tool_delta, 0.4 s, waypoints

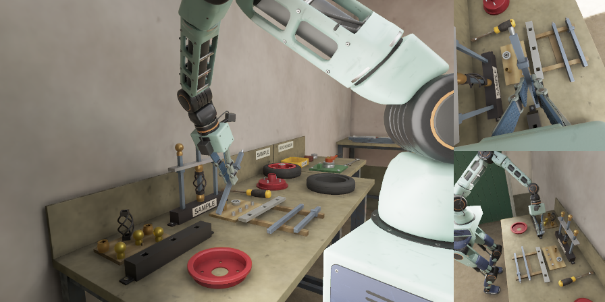R 2 213 862, 29 86 42, 82 0 -57, 11. Base. Camera 369, 0 15 99, 100 3 0

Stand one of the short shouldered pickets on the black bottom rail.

R429477433500552500489 B500500500
